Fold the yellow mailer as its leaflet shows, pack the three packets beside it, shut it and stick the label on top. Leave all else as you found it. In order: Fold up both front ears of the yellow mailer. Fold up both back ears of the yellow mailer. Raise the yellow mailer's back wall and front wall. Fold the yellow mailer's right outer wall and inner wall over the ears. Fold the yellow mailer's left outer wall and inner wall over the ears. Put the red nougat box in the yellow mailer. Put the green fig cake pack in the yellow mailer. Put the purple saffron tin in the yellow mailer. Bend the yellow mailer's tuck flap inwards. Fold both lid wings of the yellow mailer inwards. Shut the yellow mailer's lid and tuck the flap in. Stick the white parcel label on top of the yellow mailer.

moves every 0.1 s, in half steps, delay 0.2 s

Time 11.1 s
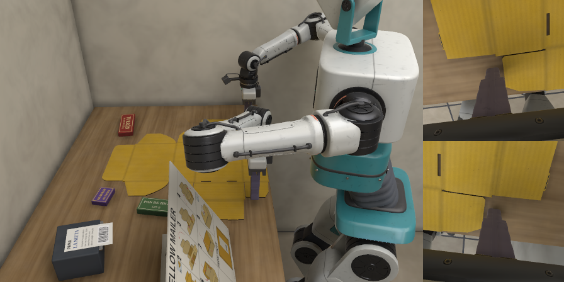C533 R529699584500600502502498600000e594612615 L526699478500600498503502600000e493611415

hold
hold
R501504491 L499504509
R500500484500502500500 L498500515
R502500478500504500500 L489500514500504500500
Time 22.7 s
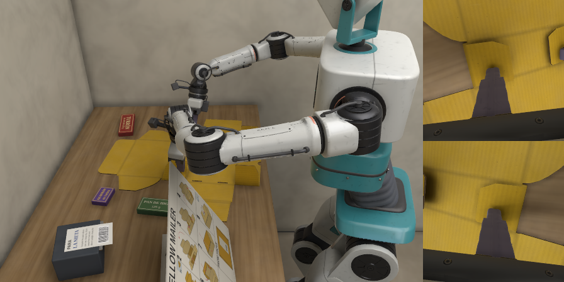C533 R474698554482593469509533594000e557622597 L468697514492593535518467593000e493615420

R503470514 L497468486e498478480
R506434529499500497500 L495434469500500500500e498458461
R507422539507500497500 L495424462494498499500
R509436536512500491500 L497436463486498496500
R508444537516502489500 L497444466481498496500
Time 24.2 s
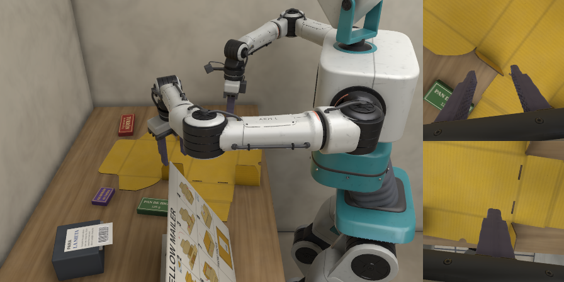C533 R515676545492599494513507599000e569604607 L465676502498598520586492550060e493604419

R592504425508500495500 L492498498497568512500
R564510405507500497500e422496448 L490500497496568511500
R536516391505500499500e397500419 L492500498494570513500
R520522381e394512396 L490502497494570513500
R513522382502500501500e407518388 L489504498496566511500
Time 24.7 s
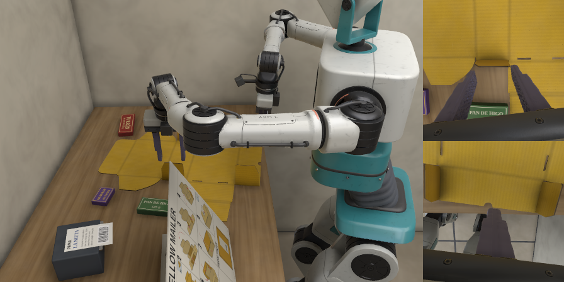C533 R536678522493600503515498599000e552603594 L463676501498599517599504486060e493603421

R508524393 L484506504496556511500
R504532409500500500500 L480514506493544508500
R498540438 L479514508493514503500
R494542468498500499500 L482516510496486500500
R496526488 L489510507498484499500
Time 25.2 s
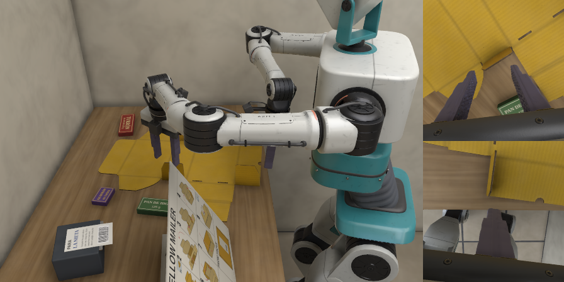C533 R538686496493600505515496599000e534610567 L459679502498599512583509445060e493605427

hold
hold
hold
R497500505 L503528502
R493502508501498503500 L505552503
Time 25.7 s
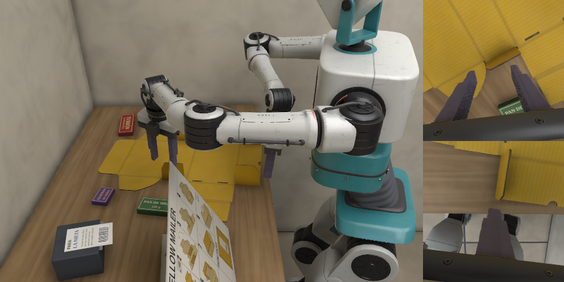C533 R537690495493600504515497599000e534612566 L457680503497599511587508451060e493606429

R490502505500498507500 L509552501
R489500503501500510500 L513534498
R487500502 L515518498e500500493
R483500501501500505500 L516504496
R482492503502500508500 L517488499499498497500
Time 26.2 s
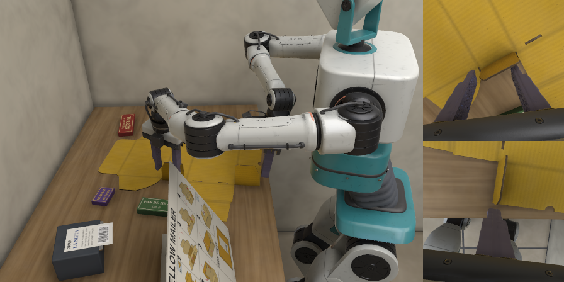C533 R535690496488599505514497599000e534611566 L460690503497599511587508451060e493610429

R481482505501500510500 L520478498
R472474504502500513500 L527472498499500495500
R464472506502500515500 L534470495498500492500
R458474507502500513500 L541472494497498489500
R451478508502502508500 L549476497496494488500
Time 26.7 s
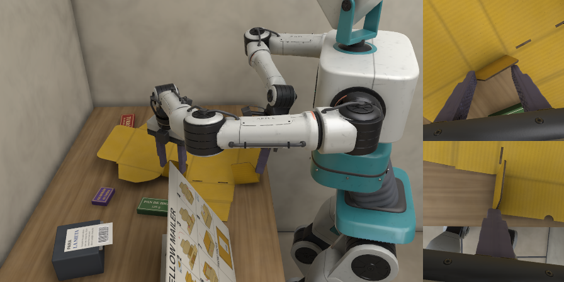C533 R529685497479598506514497599000e534607566 L465684502499599510588505453061e493607426

R448484508 L552482499492486486500
R446490507 L553490497490478485500
R448498506500500500500 L550498498492474486500
R450504505 L547504500494474487500e501498503
R454512507500500504500 L542508500494474487500e501496503
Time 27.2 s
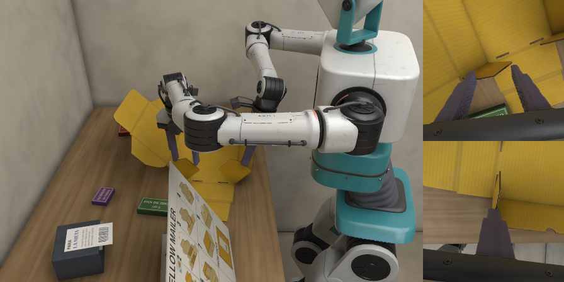C533 R518680498476597507515496599000e534603567 L476679502506600507594497465061e493605426

R458516507502500513500 L539512498494478487500
R465516507504500524500 L534516497495484490500
R471516506504500535500 L533518496496490491500
R478518505505500538500 L529520494
R486520503504500535500 L525522494499498495500
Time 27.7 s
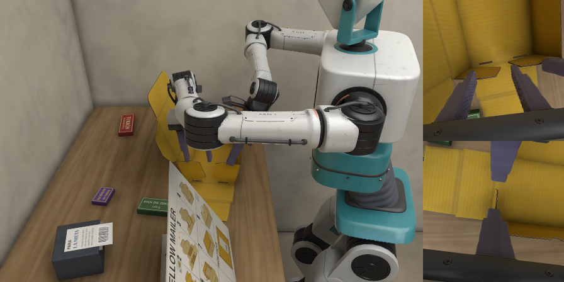C533 R507680499459591509515497599000e534602566 L486679502512599506598489485060e493603426

R493520503504500521500 L515518495
L505516496
hold
R506520501
L499514497498500499500
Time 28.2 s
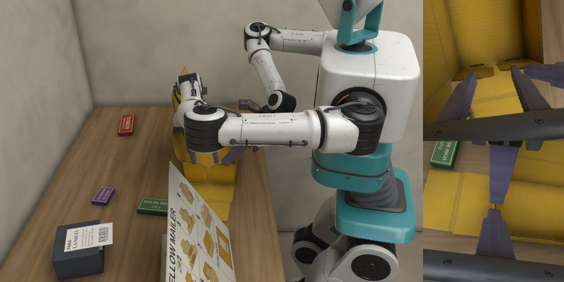C533 R504680499442580511516498599000e533603563 L489680502512599506598488486059e493604424

L504518498499498509500
R506518501 L507524500501498517500
R502510501 L505524499502500515500
R502498501 L501522498500500507500
R514476499 L498520499500500500500
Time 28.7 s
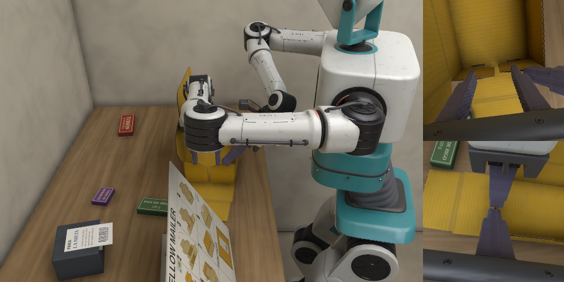C533 R505679499442581511516498599000e533603563 L491681502501600507599500486059e493603423

R526456507
R520466552499500490500
R507484597497500482500
R500490619495500481500
R498490623498500485500
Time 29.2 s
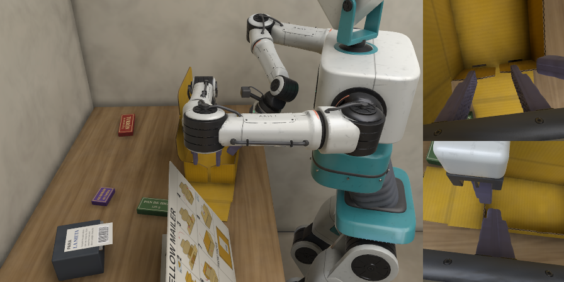C533 R509672510449585510515497599000e539597576 L491681502500600508599502487059e493603423

R496494623498500487500
R496500626498500487500
R496508626498500487500
R496516623499500486500
R497524622499500483500
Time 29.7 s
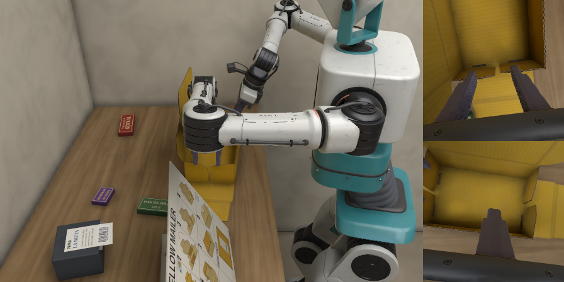C533 R508671544460592507514499599000e568596606 L491681502500600508599502487059e493603423

R495532621499500483500
R496540619500500481500
R499544618498500480500e533508511
R498548616496500479500
R497550613497500477500
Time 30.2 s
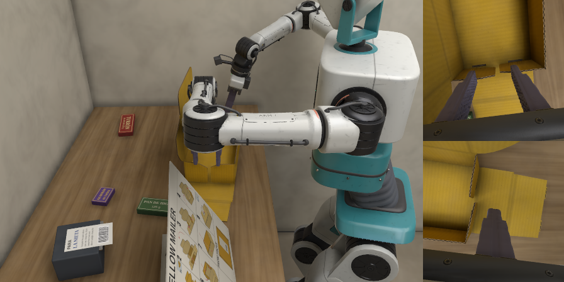C533 R507680578477597505514499599000e585600614 L491681502500600508599501487059e493603423

R498552604497500477500
R499548595499498478500
R499542579500498481500
R498532557500500488500
R498518531501500494500
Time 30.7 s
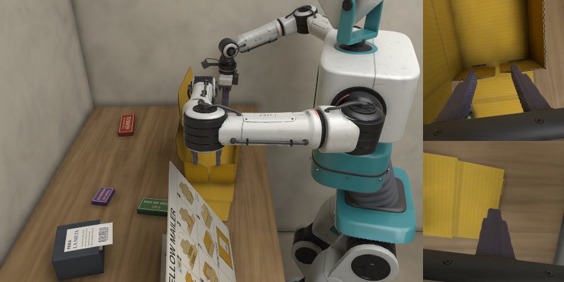C533 R507692603496600501513499599000e582604613 L491681502500600508599502487059e493603423

hold
hold
hold
R499502502
hold
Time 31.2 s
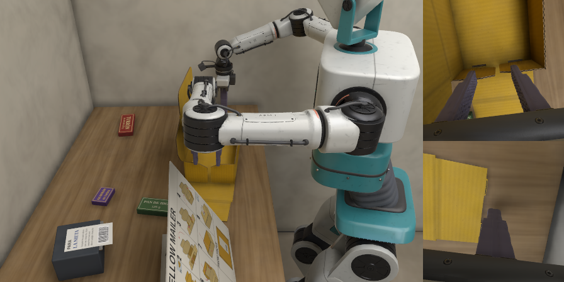C533 R507695608500600502513498599000e578606611 L491681502500600508599501487059e493603423

R498504503
hold
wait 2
R498518499501500498500
R498532496503500499500
R497530493504500500500
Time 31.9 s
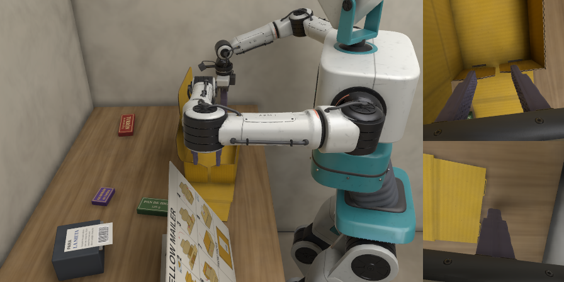C533 R507695609500600502513498599000e578606612 L491681502500600508599501487059e493603423

R497520489505500499500
R497510486
R495502485
R497490486497500501500
R496474491495500501500
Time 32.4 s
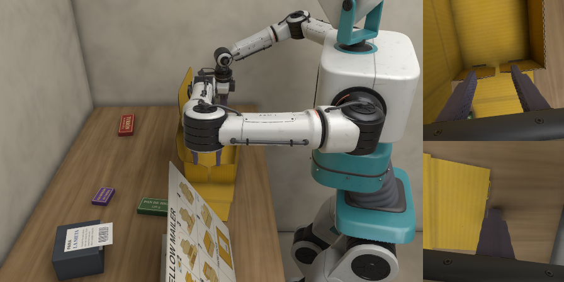C533 R507701607501600506513494599000e576607610 L491681502500600508599501487059e493603423

R496454484492500502500e510478503 Le501510503
R493440473490500501500
R492438460487500502500
R490448462
R497486501
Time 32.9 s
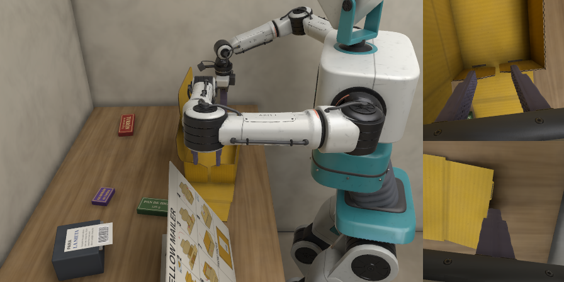C533 R506690603500600501514499599000e578603611 L491681502500600508599501487059e493603423

R502528539503500499500
R504562547508500498500
R503576534511500497500
R500560512507500500500
R497534493
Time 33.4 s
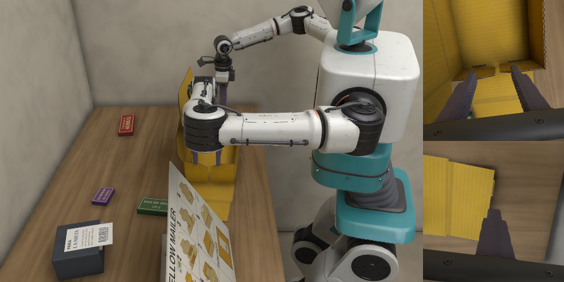C533 R507694607501600503513497599000e577606611 L491681502500600508599501487059e493603423

R496508484
R496486479
R494458475497500501500e503476502 Le501510503
R493436465490500501500
R489422452485500502500
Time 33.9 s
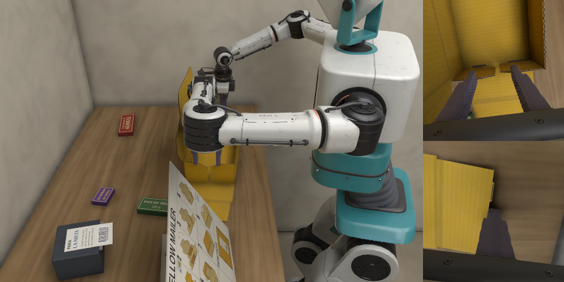C533 R507699605501600505514495599000e576607611 L491681502500600508599501487059e493603423

R488418442482500503500
R487416429480500502500
R486416419477500503525
R484426406482500503500
R484442399487500502540e475476487
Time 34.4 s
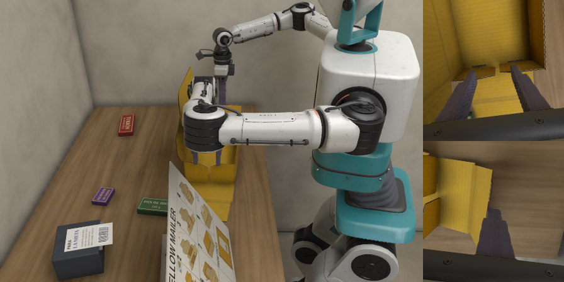C533 R504676590499600491514509599000e578599611 L491681502500600508599501487059e493603423

R485472405488500500540e473482486
R488502420490500501540
R489524437493500500540
R491538453493500500540
R493546470493500500500
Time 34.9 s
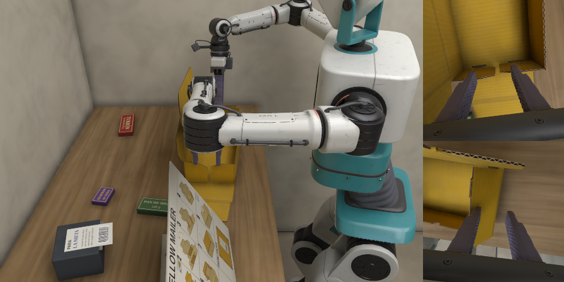C533 R501666567497598481513520597050e573595608 L491681502500600508599501487059e493603423

R495548481496498502488
R496552484503500507500
R496558484513502513470
R495558490529502525500
R495558497540504534474e490490494
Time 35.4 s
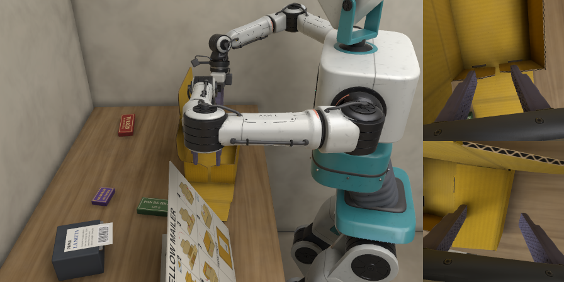C533 R500678558494597477513523596090e570601607 L491681502500600508599501487059e493603423

R494558506539508540500e488496493
R493556515532508543494
R494544517528508543500
R495528516524510538464
R496514511514506527500
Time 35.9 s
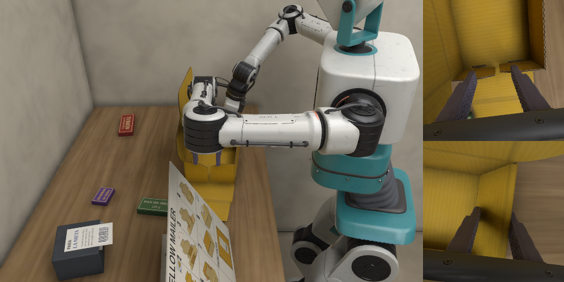C533 R499693558462592509515497599044e568602606 L491681502500600508599501487059e493603423

R497514510
R495516509502502501500
R494516513500500500500 L504520498
R494516517500500500500 Le500500504
R493514519497498501500
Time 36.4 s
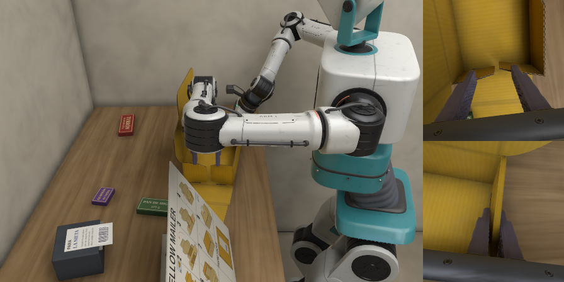C533 R499695559444582514517495598011e571608608 L490681502499600508599502487060e493603423

R493512519497498501500
R497508517498496499497
R499508513498496499500
hold
hold
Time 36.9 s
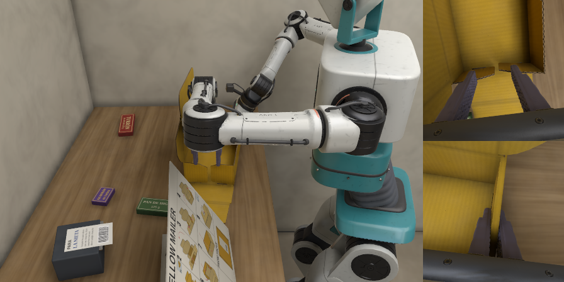C533 R498696560443582508514500599009e575607610 L491681502500600508599501486059e493602423

hold
R500506512
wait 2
L498486496498500499460
L503458499498494499460
L521456515498468499460
L540474531498438499500
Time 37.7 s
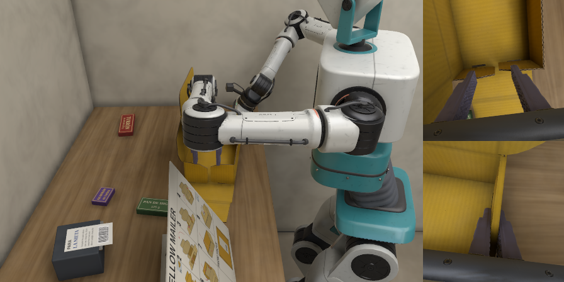C533 R498696561443582508514500599009e576607610 L491679502500600508599501487060e493602422

L538476549499424497460e504478547
R499506506 L529468564503420495464e508474563
L518462579506420494500
L510462588508420491500
L501470599513420489500
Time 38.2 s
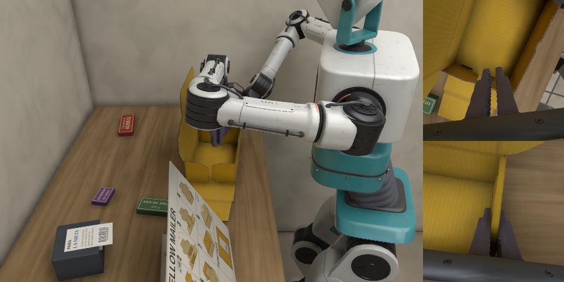C533 R499696561443582507513501599009e577607611 L499668517498600508584497554000e494594437

L495480609521424489500
L490500618528430489500e516512551
L480520621536440491500e513524545
L476542609541458494500e503544518
L476556586540476496500
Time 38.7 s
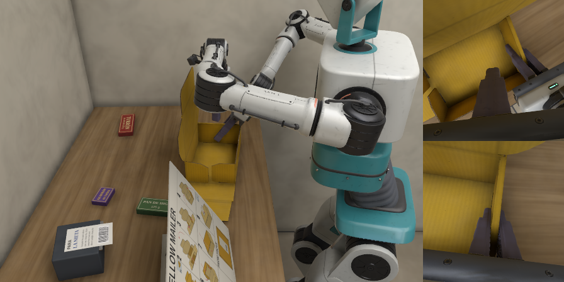C533 R499696561443582507513501599009e577607611 L497665547497596528530474592000e499596453

L482556557529488499500
L490550536516496500500
L495538516509500501500
R499506506500500500504 L497528501
L499524495
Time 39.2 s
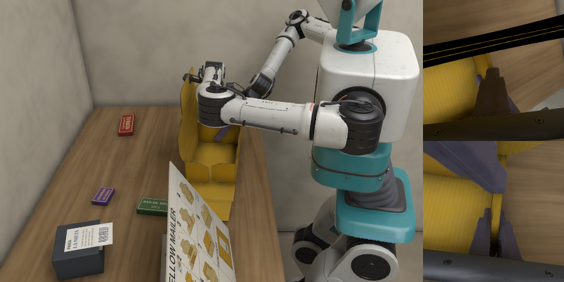C533 R499696561443582507513501599009e577607611 L494678561494588547518454587000e499609455

L500526493
L498532492
L499540490
R494500506499500502500 L498542492
R495500504 L499544490
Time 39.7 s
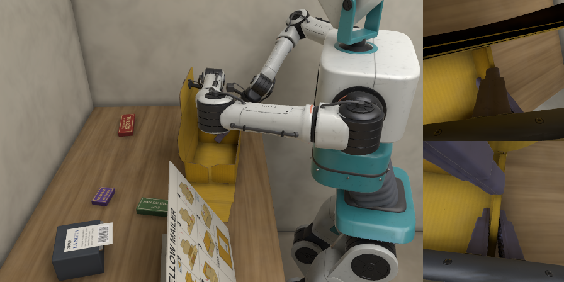C533 R499697561443582507513500599013e576607611 L493680561494586550518451585000e498610453

hold
hold
hold
L499516495e504490512
R496502502500500500494 L500488496
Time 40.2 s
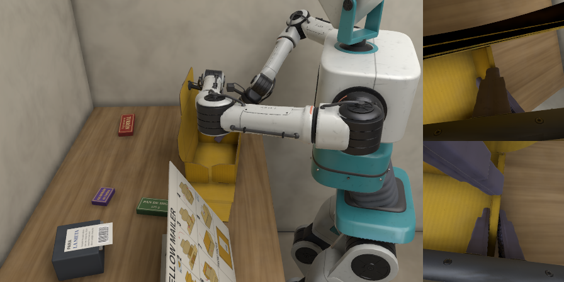C533 R499696561443582507513501599013e577607611 L493680561495585552518450585000e498611452

L499458490
L498442468496500502500
L501472426488498500500
R499500502 L503504390478496498500e482468440
R502502513 L496506371472498497500e485464435
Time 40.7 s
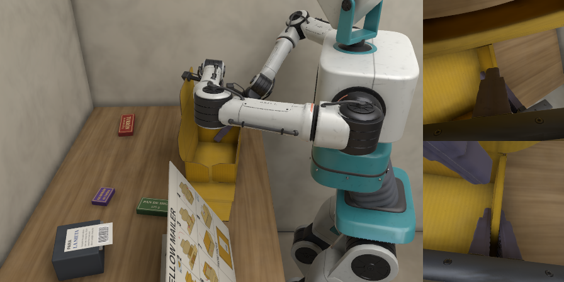C533 R498697562443582507513500599009e577608611 L493672552494589545518456588000e496604447

R504500524500500500497 L487498366470500496500
R505502534498500499504 L483506366472500497500
R504502540 L482522368473500498500
R507502539500500500500 L482536370474500496500e497496428
R507502535 L486544372477500495500e500500430
